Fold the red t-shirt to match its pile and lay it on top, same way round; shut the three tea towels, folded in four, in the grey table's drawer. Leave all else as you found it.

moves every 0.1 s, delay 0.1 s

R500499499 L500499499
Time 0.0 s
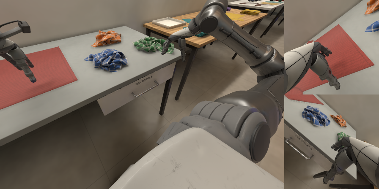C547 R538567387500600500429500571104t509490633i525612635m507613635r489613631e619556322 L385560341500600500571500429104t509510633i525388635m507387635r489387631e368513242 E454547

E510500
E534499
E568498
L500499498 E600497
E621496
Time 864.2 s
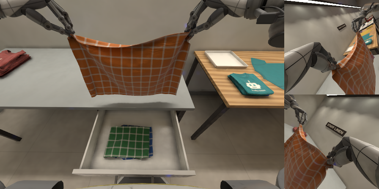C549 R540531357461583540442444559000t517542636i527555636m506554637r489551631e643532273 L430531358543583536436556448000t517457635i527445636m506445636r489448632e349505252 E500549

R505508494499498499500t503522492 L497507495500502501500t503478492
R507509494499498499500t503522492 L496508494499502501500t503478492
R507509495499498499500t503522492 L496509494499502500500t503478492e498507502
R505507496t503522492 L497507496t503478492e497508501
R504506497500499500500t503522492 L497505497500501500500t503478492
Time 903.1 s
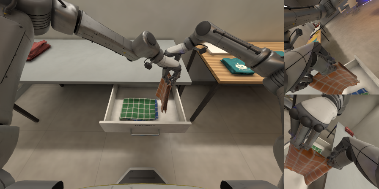C549 R533590383488599501401488510000t517539635i524554635m506555636r489552632e615553313 L533590353515599500401515501000t516462635i525446635m507445636r489448631e426508330 E500549

Rt502520493 Lt502480493
R499500499t502520493 L499500499t502480493
R499502499t502520493 L499502499t502480493
R499505499500500499500t502520493 L498505499t502480493
R498508499t502520493 L498508499t502480493
R498509498500500499500t502520493 L498509498t502480493
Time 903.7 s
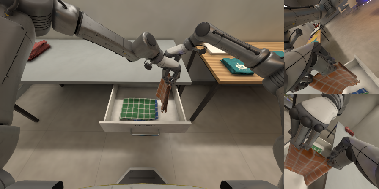C549 R533592383488599501401488510000t517539635i524554635m506555636r489552632e615554313 L533592353515599500401515501000t516462635i525446635m507445636r489448631e426510330 E500549

R498509498t502520493 L499509498t502480493
R499507499500500499500t502520493 L499507498t502480493
R499505499t502520493 L499505499t502480493
R499502499t502520493 L499502499t502480493
Rt502520493 Lt502480493
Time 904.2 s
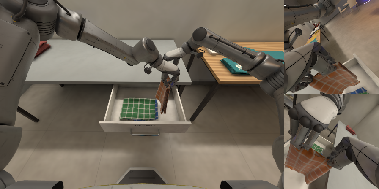C549 R533596383490599501401490510000t517539635i524553635m506555636r489552632e615555313 L533596353515599500401515501000t516462635i525446635m507445636r489448631e426512331 E500549

Rt502520493 Lt502480493
Rt502520493 Lt502480493
Rt502520493 Lt502480493
Rt502520493 Lt502480493
Rt502520493 Lt502480493
Rt502520493 Lt502480493
Rt502520493 Lt502480493
R490501499501500499500t502520493 L490501499t502480493
R470506499t502520493 L470506499t502480493
R451511499500500498500t502520493e471506521 L451512499500500499500t502480493
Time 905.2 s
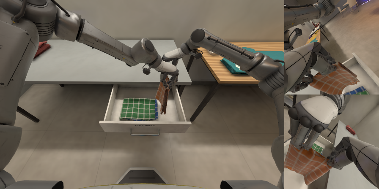C549 R528598383490599501401490510000t517539635i524553635m506555636r489552632e611557315 L527597353515599500401515501000t516462635i525446635m507445636r489448631e421513331 E500549

R443515499500500497500t502520493e465508523 L444517499t502480493
R445520499t502520493e465509521 L446521499t502480493
R451525498500500499500t502520493e465513518 L451526498t502480493
R455530498500500498500t502520493 L454530498500500500500t502480493
R455533499501500498500t502520493 L455533499500500499500t502480493
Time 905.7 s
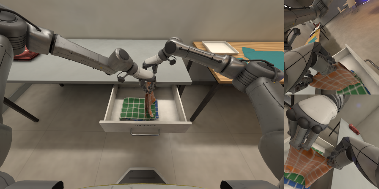C549 R504607383494600500401494510000t517539635i524553635m506555636r489552632e598559324 L503608353516599500401516501000t516462635i525446635m507445636r489448631e402520327 E500549

R456536499501500498500t502520493 L456536499t502480493
R458538499t502520493 L458539499499500500500t502480493
R460539498501500499500t502520493 L460540499t502480493
R462540499501500498500t502520493 L462541499500500500500t502480493
R464542499501500498500t502520493 L464542499t502480493
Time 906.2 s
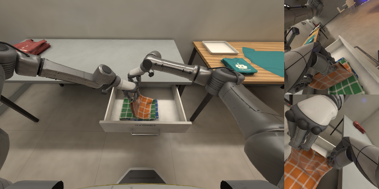C549 R479630384498600499400499510000t517539635i524553635m506555636r489552632e574572330 L479630354518598500402518501000t516462635i525446635m507445636r489448631e382541319 E500549

R466542499501500498500t502520493e457519500 L465542498500500499500t502480493
R469541499t502520493e458517498 L468540499t502480493
R472538499501501499500t502520493 L472537499t502480493
R477533499501501498500t502520493 L477533499500500500500t502480493
R483526499501500498500t502520493 L482526499t502480493
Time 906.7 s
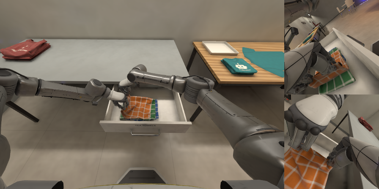C549 R464650384502600499401502510000t517539635i524553635m506555636r489552632e557580329 L464650354519598500402519501000t516462635i525446635m507445636r489448631e375556313 E500549

R489517499501500498500t502520493 L488518499t502480493
R494510499t502520493 L494511499t502480493
R497505499501500499500t502520493 L497505499500500500500t502480493
Rt502520493 Lt502480493
Rt502520493 Lt502480493
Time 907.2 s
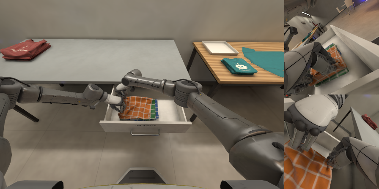C549 R459658384505600500401505510000t517539635i524553635m506555636r489552632e546584327 L459658354520598499402520501000t516462635i525446635m507445636r489448631e373563310 E500549

Rt502520493 L501499499t502480493
Rt502520493 Lt502480493
Rt502520493 Lt502480493
Rt502520493 Lt502480493
R502498499t502520493 Lt502480493
R503498498t502520493 Lt502480493
Rt502520493 Lt502480493
R502499499t502520493 Lt502480493
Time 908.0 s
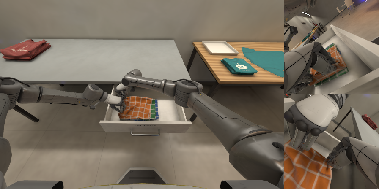C549 R459658384505600500401505510000t517539635i524553635m506555636r489552632e546584327 L459658354519598499402519501000t516462635i525446635m507445636r489448631e373563310 E500549

Rt502520493 Lt502480493
Rt502520493 Lt502480493
R504495499t502520493 L504496499t502480493
R508491499t502520493 L508491499t502480493
R514485499500500502500t502520493 L514485499t502480493
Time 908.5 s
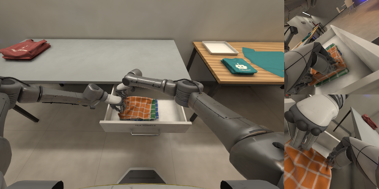C549 R461656384505600500401505510000t517539635i524553635m506555636r489552632e549583328 L460656354519598499402519501000t516462635i525446635m507445636r489448631e374562311 E500549

R519480498500500503500t502520493 L518480498t502480493
R522477499500500503500t502520493 L521477499t502480493
R522476499500500502500t502520493 L521477499500500501500t502480493
R522476499500500502500t502520493 L521477499t502480493
R522477498500500502500t502520493e525489502 L521476498500500501500t502480493
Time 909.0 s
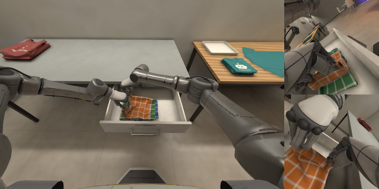C549 R471645384500600501401500510000t517539635i524553635m506555636r489552632e564580329 L470645354519598500402519501000t516462635i525446635m507445636r489448631e377554315 E500549

R522477498500500502500t502520493 L521477498t502480493
R522477499500500502500t502520493 L522477499t502480493
R522477500499500502500t502520493 L522477499t502480493
R521477499t502520493 L521477499500500501500t502480493
R521476499t502520493 L521477499t502480493
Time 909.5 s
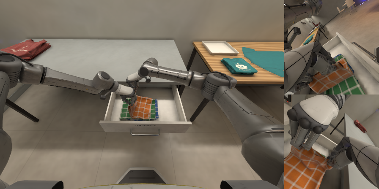C549 R482633383497600501401497511000t517539635i524553635m506555636r489552632e577574328 L481633354517599499402517501000t516462635i525446635m507445636r489448631e383543320 E500549

R522476499500499501500t502520493 L521476499t502480493
R522477499t502520493 L520477499t502480493
R521477499500500501500t502520493 L521477499t502480493
R521477499t502520493 L522477499t502480493
R522477499500500501500t502520493 L522477499500500501500t502480493
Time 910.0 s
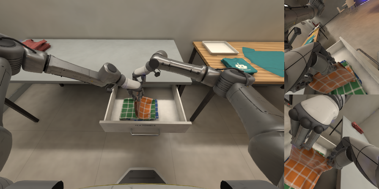C549 R491623383495600501401495510000t517539635i524553635m506555636r489552632e586570327 L491623353517599499401517501000t516462635i525446635m507445636r489448631e389536324 E500549

R522477499t502520493 L521478499t502480493
R522477499499500501500t502520493e514488497 L522478498t502480493
R522476499499500502500t502520493e516485496 L522477498t502480493
R522475499t502520493e514488496 L522475498t502480493
R523474499500499501500t502520493e514489495 L521474499t502480493
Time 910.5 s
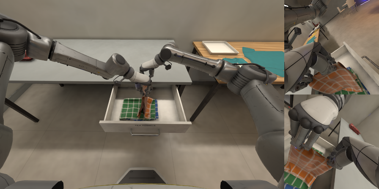C549 R504610383493600501401493510000t517539635i524553635m506555636r489552632e598562324 L503610353516599499401516501000t516462635i525446635m507445636r489448631e400523327 E500549

R522474499t502520493e513488495 L522474499t502480493
R523476500500500501500t502520493e513487495 L522476499t502480493
R523478500t502520493e512492494 L523478499501500501500t502480493
R524482499500500501500t502520493e513494493 L524483499t502480493
R525488498500500502500t502520493e514494492 L525488498t502480493
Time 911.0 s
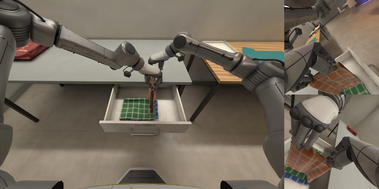C549 R516598383491600502401491510000t517539635i524553635m506555636r489552632e606556319 L515598353515599500401515501000t516462635i525446635m507445636r489448631e411513328 E500549

R529493499t502520493e514498491 L527494498t502480493
R532497500t502520493e514499490 L532497499t502480493
R531501500t502520493e512501491 L531501499t502480493
R526502499t502520493 L526503499t502480493
R516507499t502520493 L515507499t502480493
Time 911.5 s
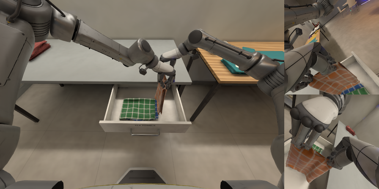C549 R532597383489599502401489510000t517539635i524553635m506555636r489552632e615555313 L530597353514599500401514501000t516462635i525446635m507445636r489448631e425513331 E500549

R505511499t502520493 L505511498t502480493
R499509499t502520493 L499510499t502480493
R498504499t502520493 Lt502480493
Rt502520493 Lt502480493
Rt502520493 Lt502480493
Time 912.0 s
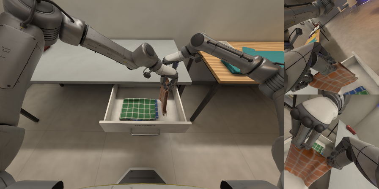C549 R533601383490599502401489510000t517539635i524553635m506555636r489552632e615557312 L532601353515599500401515501000t516462635i525446635m507445636r489448631e427516332 E500549

Rt502520493 L499499498t502480493
Rt502520493 Lt502480493
Rt502520493 Lt502480493
Rt502520493 Lt502480493
Rt502520493 Lt502480493
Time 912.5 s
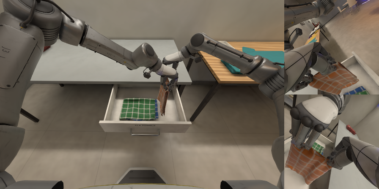C549 R533601383490599502401490510000t517539635i524553635m506555636r489552632e615557312 L532601353515599500401515501000t516462635i525446635m507445636r489448631e426516332 E500549

Rt502520493 Lt502480493
R498499499t502520493 Lt502480493
R497499499t502520493 Lt502480493
Rt502520493 Lt502480493
Rt502520493 Lt502480493
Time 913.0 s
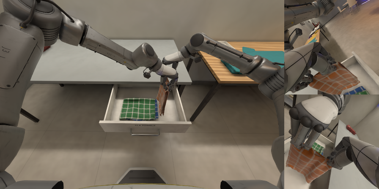C549 R533601383490599502401490510000t517539635i524553635m506555636r489552632e615557312 L532601353515599500401515501000t516462635i525446635m507445636r489448631e426516332 E500549

Rt502520493 Lt502480493
Rt502520493 Lt502480493
Rt502520493 Lt502480493
Rt502520493 Lt502480493
Rt502520493 Lt502480493
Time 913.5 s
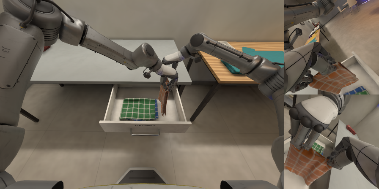C549 R533601383490599502401490510000t517539635i524553635m506555636r489552632e615557312 L532601353515599500401515501000t516462635i525446635m507445636r489448631e426516332 E500549

Rt502520493 Lt502480493
Rt502520493 Lt502480493
Rt502520493 Lt502480493
Rt502520493 Lt502480493
Rt502520493 Lt502480493
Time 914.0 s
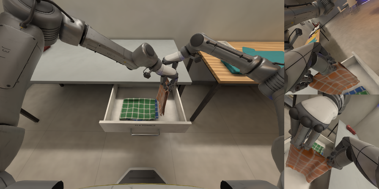C549 R533601383490599502401490510000t517539635i524553635m506555636r489552632e615557312 L532601353515599500401515501000t516462635i525446635m507445636r489448631e426516332 E500549

Rt502520493 Lt502480493
Rt502520493 Lt502480493
Rt502520493 Lt502480493
Rt502520493 Lt502480493
Rt502520493 Lt502480493
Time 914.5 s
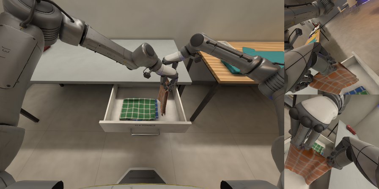C549 R533601383490599502401490510000t517539635i524553635m506555636r489552632e615557312 L532601353515599500401515501000t516462635i525446635m507445636r489448631e426516332 E500549

Rt502520493 Lt502480493
Rt502520493 Lt502480493
Rt502520493 Lt502480493
Rt502520493 Lt502480493
Rt502520493 Lt502480493
